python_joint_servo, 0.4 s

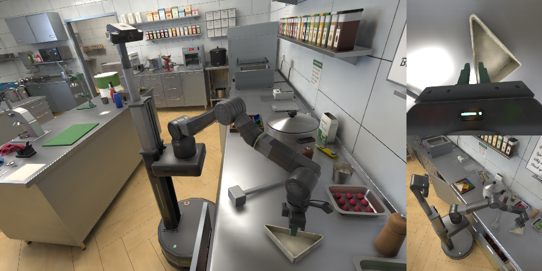R joints 39 70 36 0 74 -29, 583 -501 36, 0 0 -100, -17 -99 0, 20. Torso joints 537. Base. Camera 398 -993 715, -18 86 -48, 98 14 -11
arm.servo_j([0.674, 1.224, 0.632, 0.002, 1.286, -0.506])
arm.gripper.move(0.020)
torso.move(0.537)
base.move(0.000, 0.000, 0.000)

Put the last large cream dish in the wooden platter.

arm.servo_j([0.675, 1.224, 0.633, 0.002, 1.287, -0.499])
arm.gripper.move(0.000)
